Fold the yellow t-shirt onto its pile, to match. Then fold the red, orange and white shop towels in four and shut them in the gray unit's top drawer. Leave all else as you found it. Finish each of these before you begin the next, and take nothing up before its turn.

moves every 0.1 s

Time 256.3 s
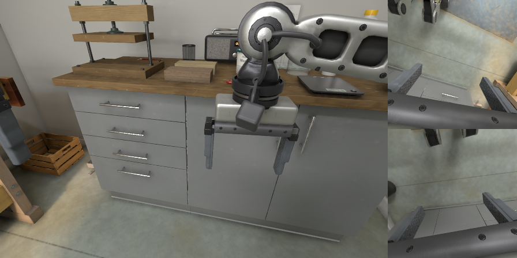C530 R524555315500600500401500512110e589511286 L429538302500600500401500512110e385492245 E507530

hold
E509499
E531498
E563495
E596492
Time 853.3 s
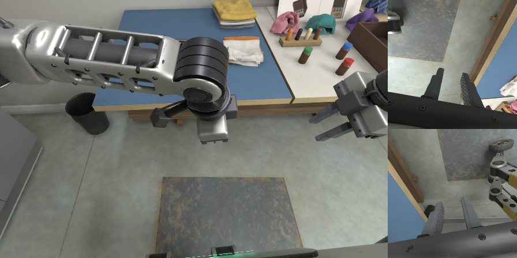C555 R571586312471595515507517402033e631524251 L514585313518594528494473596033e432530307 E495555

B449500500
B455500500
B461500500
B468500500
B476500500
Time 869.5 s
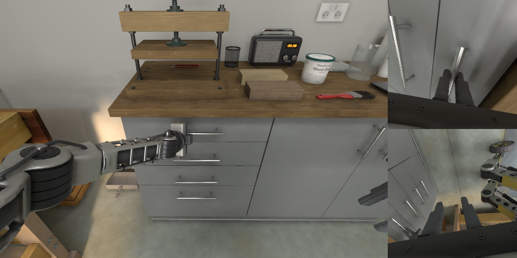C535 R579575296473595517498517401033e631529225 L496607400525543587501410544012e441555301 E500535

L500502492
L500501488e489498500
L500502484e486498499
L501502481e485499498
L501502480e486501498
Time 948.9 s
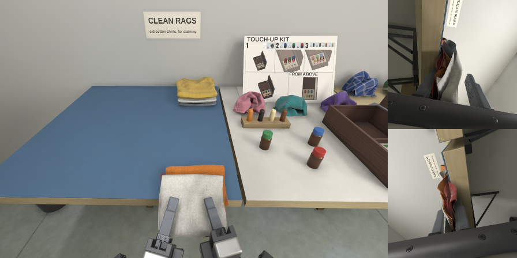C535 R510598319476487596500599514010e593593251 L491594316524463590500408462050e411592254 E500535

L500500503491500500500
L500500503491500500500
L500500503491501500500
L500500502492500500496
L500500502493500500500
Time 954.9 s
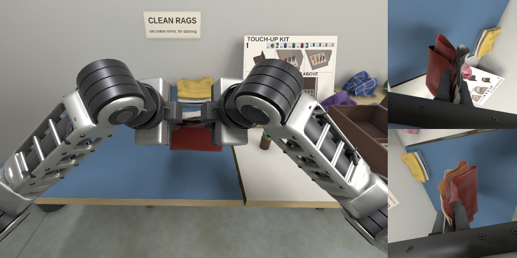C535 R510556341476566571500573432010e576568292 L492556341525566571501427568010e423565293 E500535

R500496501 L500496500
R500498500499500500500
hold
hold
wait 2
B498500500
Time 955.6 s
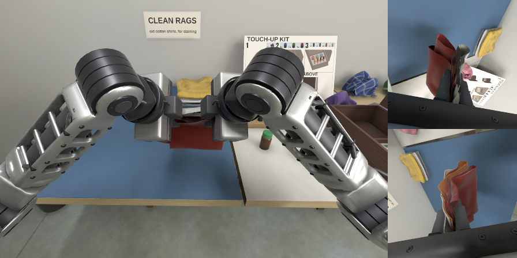C535 R510554341476568570500572430010e575567293 L492555341525567570501428569010e424564293 E500535

B492500500
B482500500
L500499499 B472500500
B462500500
B454500500
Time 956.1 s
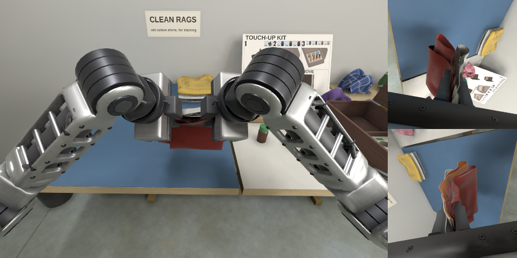C535 R510555341476568570500572430010e575567292 L492555341525567570501428569010e423564293 E500535

B446500500
B441500500
B436500499
B433500499
B430500500
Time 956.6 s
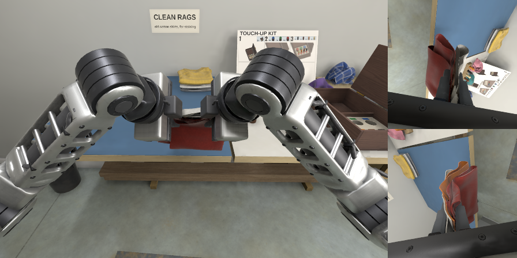C535 R510555341476568570500572430010e575567292 L492555341525567570501428569010e423564293 E500535

B430500500
L500500500499500500500 B431500500
B433500500
B436500500
B441500500
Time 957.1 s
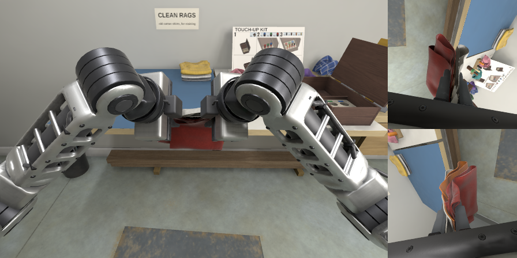C535 R510554341476567570500572431010e575567293 L492554341525567569501428570010e424564294 E500535

B448500500
B456500500
B464500499
B472500500
B482500500
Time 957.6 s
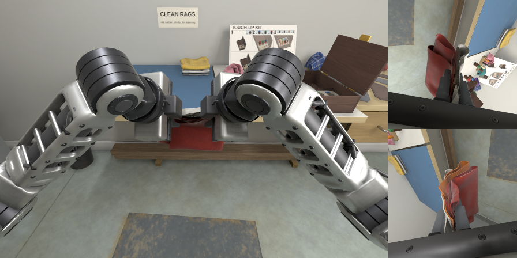C535 R510554341476567570500572431010e575567293 L492554341525567570501428569010e424564294 E500535

B492500500
B498500502
B499500508
B497500516
B495500523
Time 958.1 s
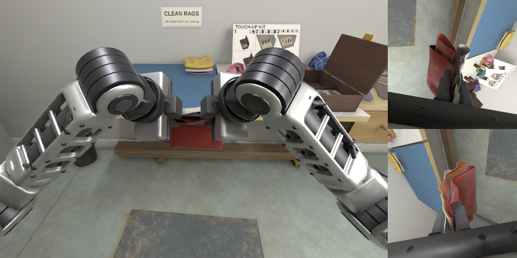C535 R510555341476568570500572430010e575567293 L492555341525568569501428570010e424564293 E500535

L499500499 B494500529
B493500536
R499500500 L499500500 B492500542
B491500548
B490499554
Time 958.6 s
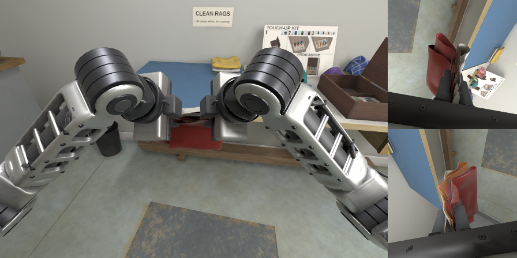C535 R510555341476568570500572430010e575567293 L491555341525568569501428570010e423564293 E500535

B489499560
B489499565
L499500500 B488499569
R499500500 L499500500 B487499573
R499500499500499500500 L500500499500499500500 B486499577
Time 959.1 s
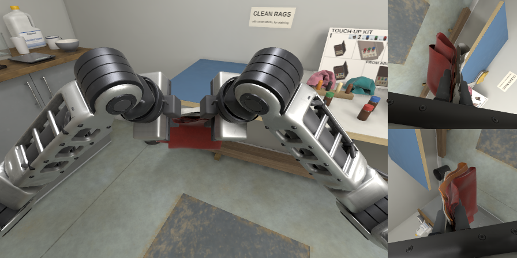C535 R510555341476568570500572430010e575567293 L491555341525568569501428570010e423564293 E500535

B486499580
R500500500 L500500500 B485499582
B485499583
B485499585
B485499586
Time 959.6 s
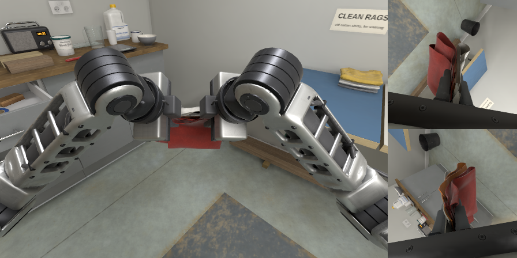C535 R510555341476567570500572431010e575567293 L491555341525567570500428569010e423564293 E500535

B484499586
B484499586
B485499585
B485498583
B486499580
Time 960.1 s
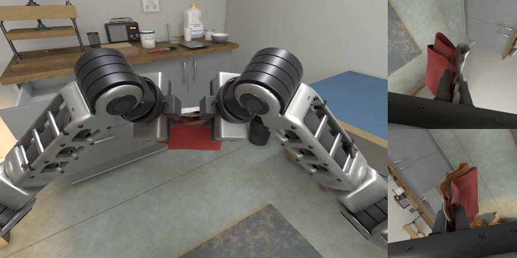C535 R510555341476568570500572430010e575567293 L491555341525567570500428570010e423564293 E500535

B486499578
B487499575
B487499571
B488499566
B489499562
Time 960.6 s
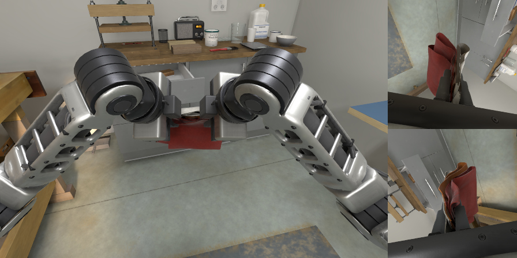C535 R510555341476567570500572431010e575567293 L491555341525567570500428569010e423564293 E500535

R501500500 B490500557
L501500500 B491500551
B492500545
B493500539
B494500532
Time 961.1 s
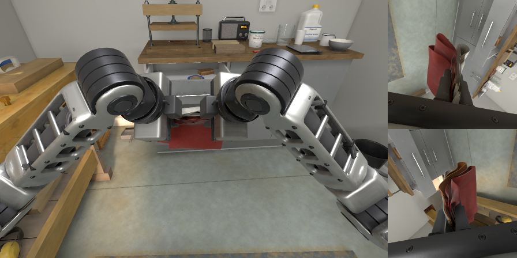C535 R510555341476567570500572431010e575567293 L491555341525567570500428569010e423564293 E500535

B495500525
R501500500 L501500500 B497500519
B498500512
R501500500
L501500500 B505500500
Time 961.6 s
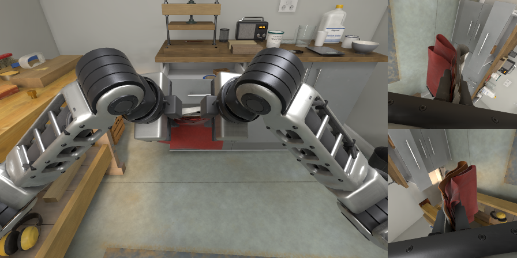C535 R510555341476567570500572431010e575567293 L492555341525567570500428570010e424564293 E500535

B514500500
B525500500
B535500500
B544500500
B551500501
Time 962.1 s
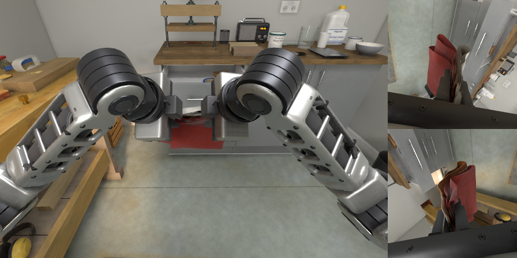C535 R510554341476567570500572431010e575567293 L492554341525567570500428569010e424564294 E500535

B558500501
B563500500
B567500500
B569500500
B570500500
